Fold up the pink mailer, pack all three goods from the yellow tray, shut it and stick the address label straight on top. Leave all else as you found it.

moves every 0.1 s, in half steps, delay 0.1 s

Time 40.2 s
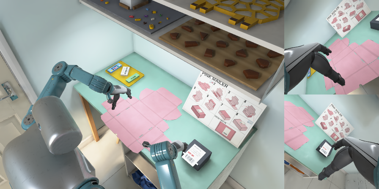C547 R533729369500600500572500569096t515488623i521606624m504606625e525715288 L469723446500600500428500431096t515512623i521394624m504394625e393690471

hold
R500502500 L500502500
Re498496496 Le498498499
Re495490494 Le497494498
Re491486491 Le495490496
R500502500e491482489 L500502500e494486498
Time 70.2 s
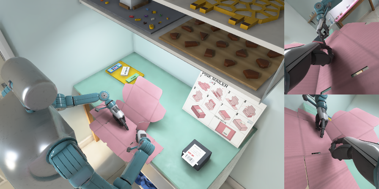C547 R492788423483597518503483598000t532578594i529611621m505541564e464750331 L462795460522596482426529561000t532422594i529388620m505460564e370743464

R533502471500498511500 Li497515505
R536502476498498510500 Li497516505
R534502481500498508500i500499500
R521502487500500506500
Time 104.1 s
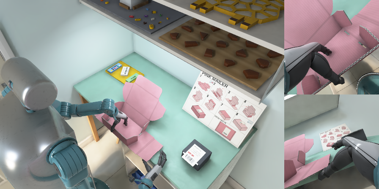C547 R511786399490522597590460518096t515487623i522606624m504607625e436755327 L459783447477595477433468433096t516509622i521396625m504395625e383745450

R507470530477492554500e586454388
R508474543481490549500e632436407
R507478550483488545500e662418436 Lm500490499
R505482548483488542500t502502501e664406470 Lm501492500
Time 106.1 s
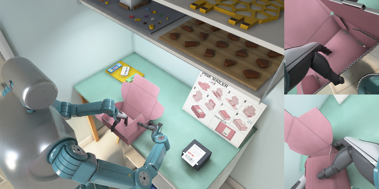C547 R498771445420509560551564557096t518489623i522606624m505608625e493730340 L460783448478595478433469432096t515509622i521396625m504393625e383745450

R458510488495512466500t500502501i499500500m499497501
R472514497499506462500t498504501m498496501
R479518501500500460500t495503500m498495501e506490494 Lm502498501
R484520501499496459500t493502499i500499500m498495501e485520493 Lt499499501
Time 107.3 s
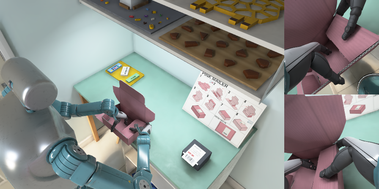C547 R490777444440550562580528553096t514493623i521606624m503604626e493729330 L459783448478595478433469432096t516510623i521396625m505393625e382745450

Ri500495502
R500504497t497500500i500493502
Rm501501499
R497504497500500500500t497500500i500493501 Lm500500501
Rt497500500i500494501 Lm500500502
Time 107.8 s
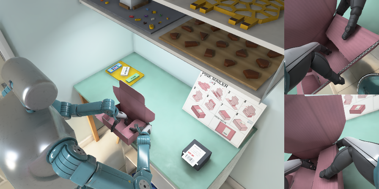C547 R490777444440550563580528553096t515493623i521602625m503605626e493729330 L459783448478595478433469432096t516510623i521396625m504393624e382745450

Ri500494502 L493512499
Rt498500500i499493502 L496492499491500508500e510490516
Ri499492502 L497466497491498508500e518478530
L504438493496498501500t499498500e522470537
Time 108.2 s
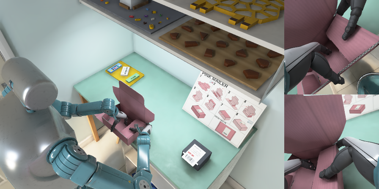C547 R490777444440550563580529553096t515492623i521598626m504606625e493729330 L459782448476594476434467433096t515509623i521396625m505392626e383745451

Ri499495501 L513426485503498494500t500500501m500501499e527466538
Ri500496501 L526428472502496490500t501503500e534460537
Rt498502500 L536442462496496487500t501504500e538458530
L539472462489496489500e530468516
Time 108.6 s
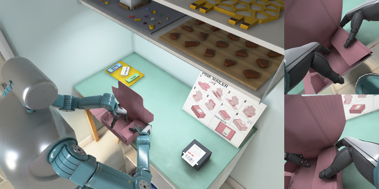C547 R490777443440550563580529553094t515491623i520594627m504606625e493729330 L462768444480595476435469431096t514509624i521396625m505394626e389738459

Ri500498500 L534500472483494494500e518482507
R500502500 L523520486480494497500t500501500e504494507
R503498500501500501500i500499500 L511526497482496498500
R516488499507502507500i499500500
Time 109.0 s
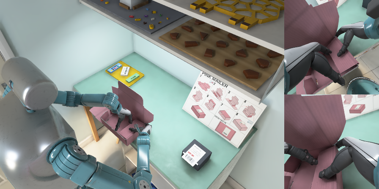C547 R490777443440550562580529553093t516491623i521593627m504606625e493729330 L469766438486593466436465432096t515512623i521396625m505394625e393733462

R530478493510502510500i500501500 L500506500
R540478472507502507500t500497501i500507499 Lm499500500
R536490457503500503500t501496500i501511498
R517502461504494499500t502496500i501511497
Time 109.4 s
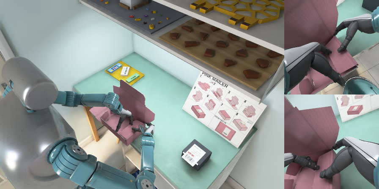C547 R495773441438544565579531553093t513492623i521595627m504606625e497724328 L470768438487591461436462433096t515513623i521396625m504394625e392734462

R503512472506488494500e507482487
R499516476507488493500i500503499e490510484
R495516477509486494500e475532480
R495516477509486494500e465542478
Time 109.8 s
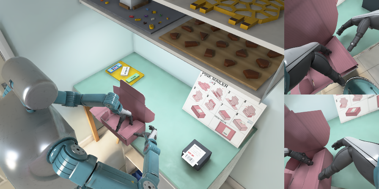C547 R497775434436543563576526559096t515488623i521606624m504606625e498720323 L470768438487591462436463433096t515513623i521396625m504394625e392734462

R493516479511486492500
R489526486516488479500
R483534494520490469500
R479526507517494475500
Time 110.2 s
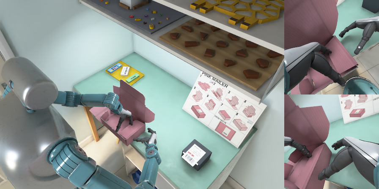C547 R495779429433544560571514569096t515488623i521606624m504606625e490730320 L470768438487591462436463433096t515513623i521396625m504394625e392734462

R477512514509498486500 Lm500499500
R484504513
R494502506
hold
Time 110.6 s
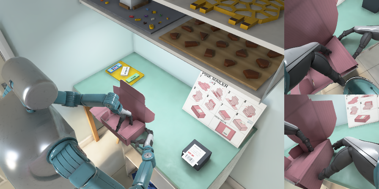C547 R491783431437547562570500571096t515488623i521606624m504606625e483736320 L470768438487591462436463433096t515512623i521396625m504394625e392734462

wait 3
R497500500
R496500499
hold
Lm501499500
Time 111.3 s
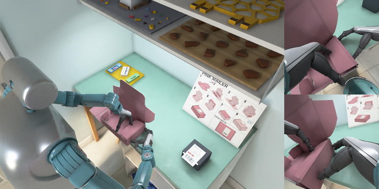C547 R491783431437547562571500571096t515488623i521607624m504606625e483736320 L470768438487591462436463433096t515512623i521396625m504394625e392734462

R500500500
Ri500498500
hold
L501510496
Ri501499501 L506528486m500499500
L510542479
